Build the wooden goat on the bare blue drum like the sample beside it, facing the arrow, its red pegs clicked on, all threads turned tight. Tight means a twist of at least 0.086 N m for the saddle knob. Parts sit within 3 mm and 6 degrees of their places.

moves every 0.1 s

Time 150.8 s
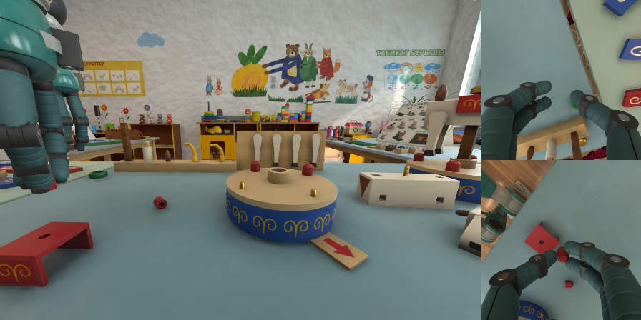C512 R455511290499600500431499572008t500487645i512512646m488513646e526446295 L416508333500600501411499546022t500520646i512481646m488481647e373445271 E506512

R563492514
R564496514
R564498514m500499500e562497508
R563499514e562496502
R560500514
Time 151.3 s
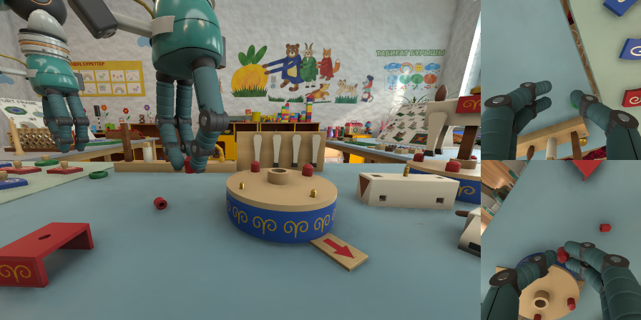C512 R490509298499600500431499572008t500487645i512512646m488513646e561443301 L416508333500600502411499546022t500520646i512481646m488481647e373445271 E506512

R547505511
R531510507
R514508503
hold
R500500500
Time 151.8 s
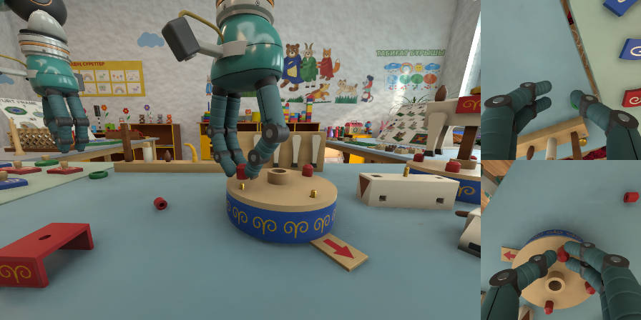C512 R496511300500600500431500572008t500487645i512512646m488513646e571444300 L412508333500600501411499546022t500520646i512481646m488481647e369444271 E506512

hold
hold
R499501500501500501500
R499502500502500502500
R500503500
R500503500501501502500
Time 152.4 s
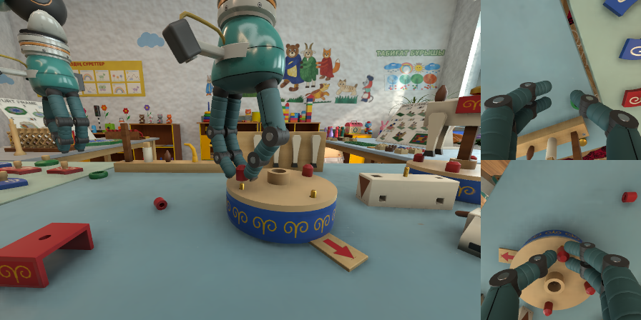C512 R496512300498600502431497572008t500487645i512512646m488513646e572445300 L412508333500600502411499546022t500520646i512481646m488481647e369444271 E506512

Ri500498499
R500501500
R500500500
hold
hold
R500501500
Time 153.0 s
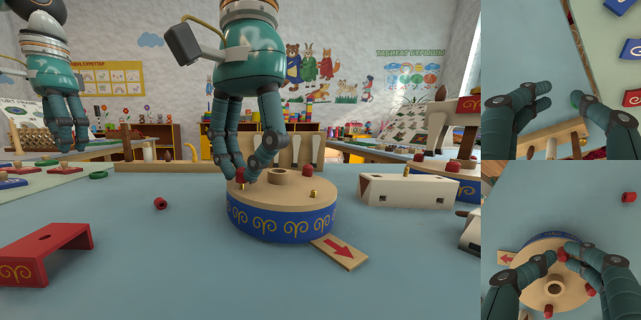C512 R496512300497600502432496573008t500487645i512512646m488513646e573445300 L412508333500600501411499546022t500520646i512481646m488481647e369444271 E506512

R500502500
R500502500
R500502500
R500502500
R500502500
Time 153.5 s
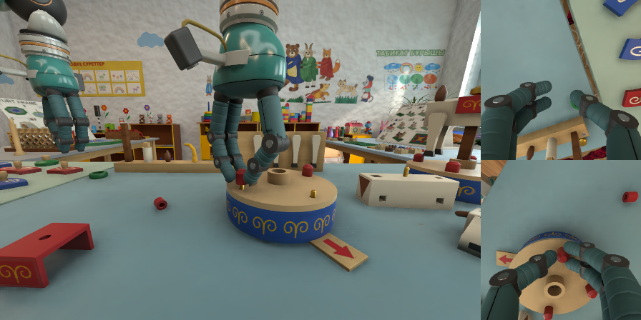C512 R496513300497600502432496573008t500487645i512512646m488513646e573446300 L412508333500600502411499546022t500520646i512481646m488481647e369444271 E506512

R500502500
hold
hold
R500501500
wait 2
R500501500t500501500i500499500
R500502500t500500499i500500501m500499500
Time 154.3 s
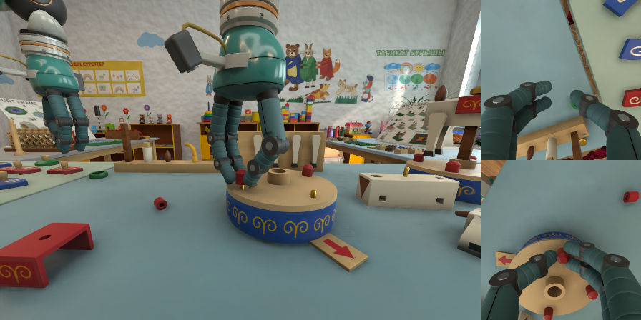C512 R496514300497600502432496573008t500487645i512511646m488513646e573446300 L412508333500600502411499546022t500520646i512481646m488481647e369444271 E506512

Rt500499500i500501500m500501500
R500502500
hold
hold
hold
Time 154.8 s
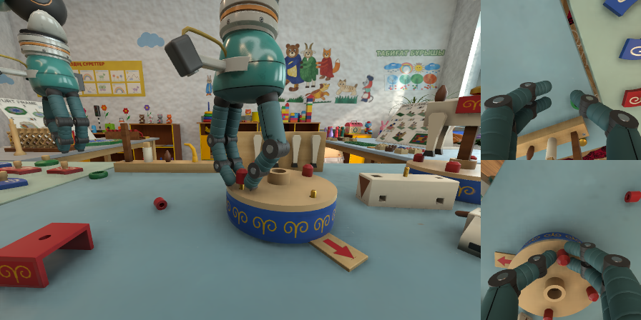C512 R496515300497600502432496573009t500486644i512512646m488514646e573446300 L412508333500600501411499546022t500520646i512481646m488481647e369444271 E506512

Rt500499500i500502500m500501500
Rt500498501
Rt500495501i500505501m500504501
R500500500501500500500
hold
hold
Rm500501500
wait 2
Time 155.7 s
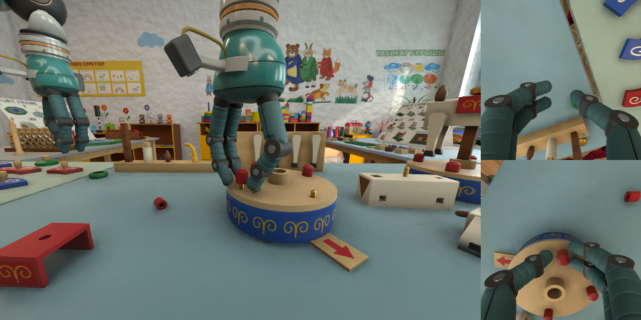C512 R496515300497600503432495573019t500481646i512517647m488518647e573446300 L412508333500600501411499546022t500520646i512481646m488481647e369444271 E506512

R500497500499500499500
R500493500498500498500
R500492500498500498500
R500492501498500498500
R499495500
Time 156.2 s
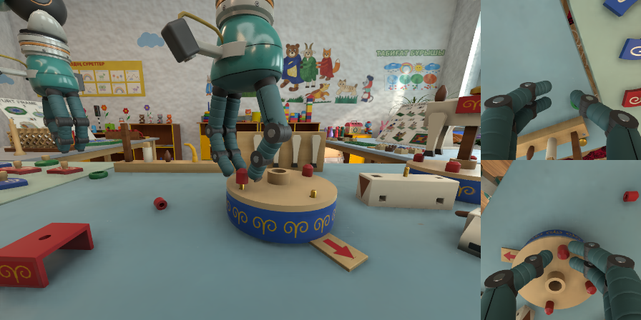C512 R496511300500600500432500573019t500481646i512517647m488518647e571445300 L412508333500600501411499546022t500520646i512481646m488481647e369444271 E506512

hold
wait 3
R500501500t500504500i500496500m500495500
Rt500505500i500495500m500494500
Rt500505500i500495500
Rt500505500i500495500m500495500
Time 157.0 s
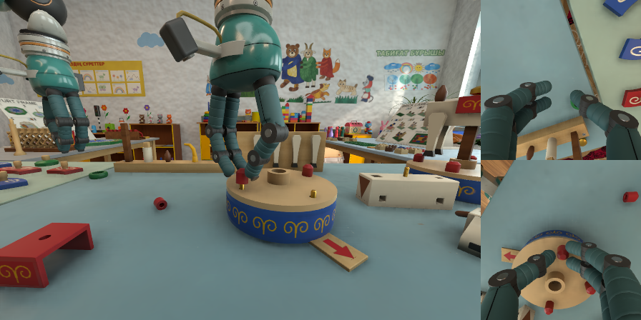C512 R496511300500600500432500573011t500485646i512513647m488513647e571445300 L412508333500600501411499546022t500520646i512481646m488481647e369444271 E506512

Rt500502499i500498499m500498499
Rt500503499i500497499m500497499
Rt500503499m500497499
hold
hold
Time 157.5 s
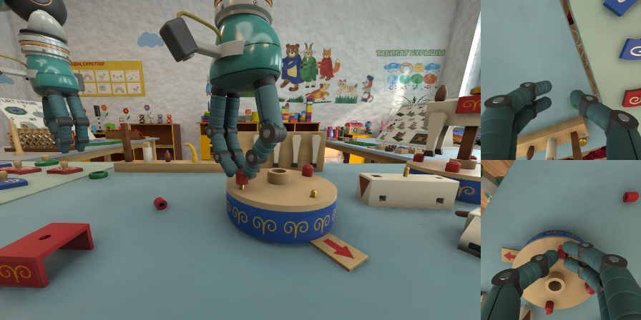C512 R496511300500600500432500573004t500489645i512510646m488510646e571445300 L412508333500600502411499546022t500520646i512481646m488481647e369444271 E506512

hold
R500511500t500503499i500498500m500497499e499503501
R500519500t500504498i500497499m500496498e498506502
R501516501
Rt500506498m500496499
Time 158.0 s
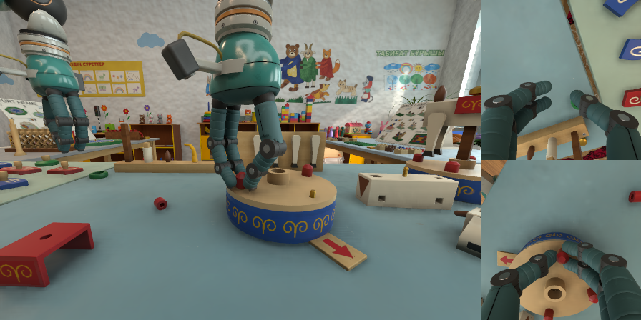C512 R496515300500600500432500573005t500488645i512510646m488510646e571446301 L412508333500600502411499546022t500520646i512481646m488481647e369444271 E506512

Rt500507498i500496499
R500503500t500508497m500496499
Rt500509497i500495498m500495498
Ri500494498m500494498
Rt500510496i500493497
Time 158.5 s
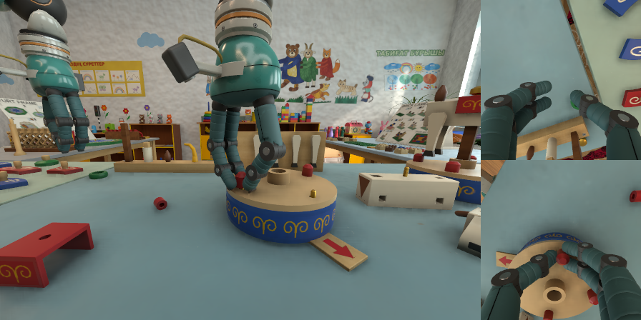C512 R501516300500600500432500573004t500488645i512510646m488509646e575447301 L416508333500600502411499546022t500520646i512481646m488481647e373445271 E506512

Rt500511496m500493498
Rt500508497i500494498m500495498
R500502501t500503499i500498499m500498499
Rt500499500i500501500m500501500
Rt500498500i500502500m500502500
Rt500497500i500504500m500504500
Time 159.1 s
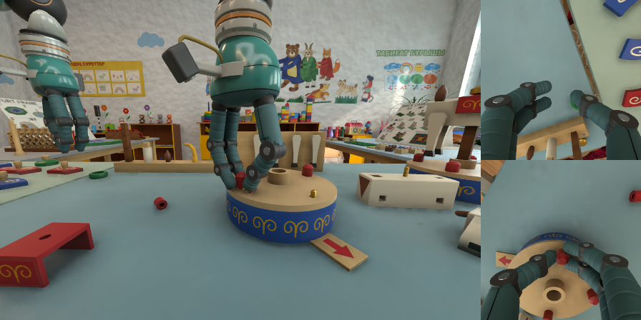C512 R501516300500600500432500573007t500487645i512511646m488511646e575447301 L416508333500600502411499546022t500520646i512481646m488481647e373445271 E506512

Rt500495500i500504500m500505500
Rt500493500i500507500m500507500
Rt500492501i500506501m500507501
Rt500493501i500506501m500507501
Rt500494501i500505501m500506501
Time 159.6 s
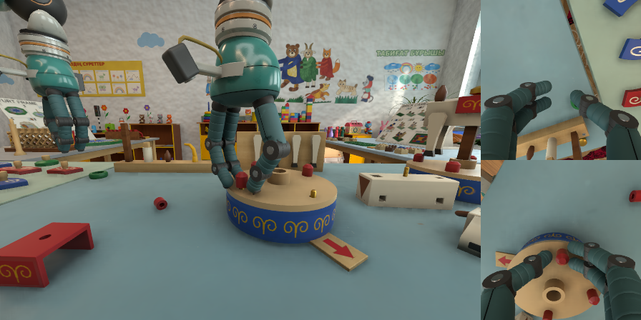C512 R501516300500600500432500573021t500480645i512517646m488518646e575447301 L416508333500600502411499546022t500520646i512481646m488481647e373445271 E506512

Rt500495501m500506501
Rt500500501i500501500m500501500
Rt500508498i500494499m500494499
Rt500516494i500488496m500488496
Rt500521491i500484494m500483494
Rt500496503i500505502m500504502
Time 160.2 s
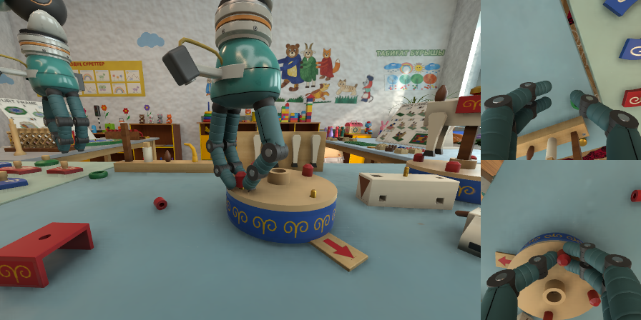C512 R501517300500600500432500573004t500489642i512511644m488510643e575447301 L416508333500600501411499546022t500520646i512481646m488481647e373445271 E506512

R500499500t500490504i500509503
R500497500t500489505i500510504m500510504
R501495500t500491503i500508502m500508502
R501491500t500496501i500503501m500504501
R501488499t500501499i500499499m500500499
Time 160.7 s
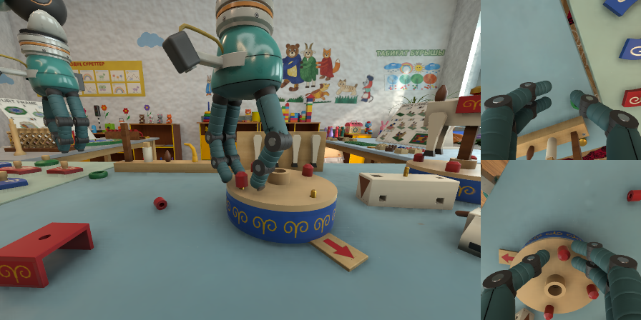C512 R501514300500600500432500573026t500477647i512521647m488521647e576446300 L416508333500600501411499546022t500520646i512481646m488481647e373445271 E506512

R501490499t500503499m500498499
hold
R500499500
Rt500505500i500496500m500496500
Rt500506500i500495500m500495500
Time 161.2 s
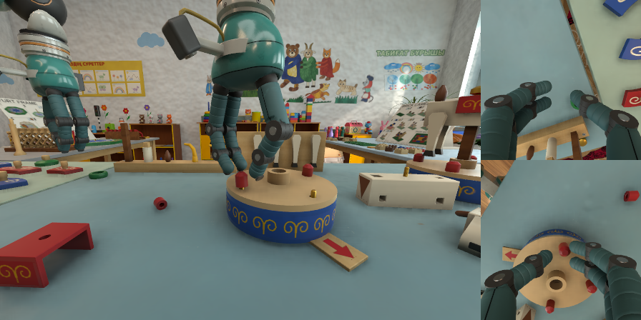C512 R501512300500600500432500573018t500482646i512518647m488518646e576445300 L416508333500600502411499546022t500520646i512481646m488481647e373445271 E506512

Rt500506500
Rt500506500i500495500m500495500
Rt500506500i500495500m500495500
Rt500506500i500495500m500495500
Rt500506500i500495500m500495500
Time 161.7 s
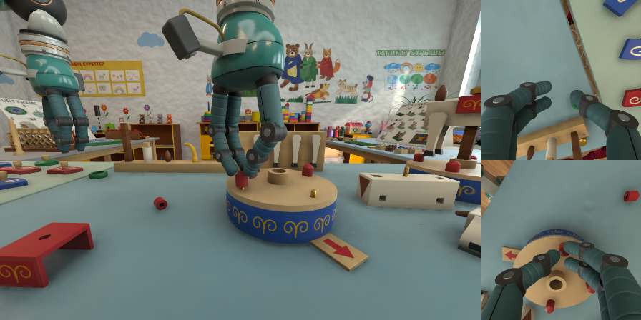C512 R501512300500600500432500573002t500491646i512511647m488511647e576445300 L416508333500600502411499546022t500520646i512481646m488481647e373445271 E506512

Ri500495500m500495500
Ri500495500m500495500
Rt500502499i500499499m500499499
Rt500509495i500493496m500494497
hold
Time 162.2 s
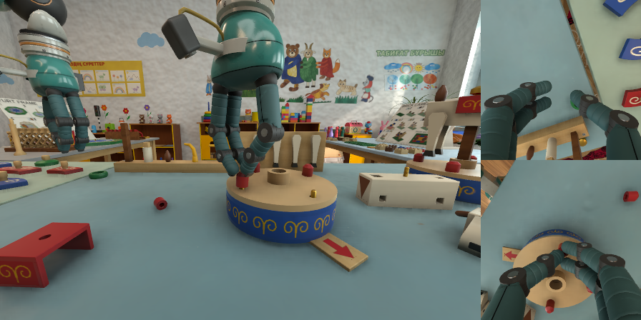C512 R501512300500600500432500573000t500497644i512508646m488506646e576445300 L416509333500600502411499546022t500520646i512481646m488481647e373445271 E506512

Rt500506498i500495498m500497499
Rt500504499i500496499m500497499
Rt500500499i500499500m500500499
Rt500493500i500503500m500504500
Rt500489502i500506501m500506501
Rt500490502i500507501m500506501
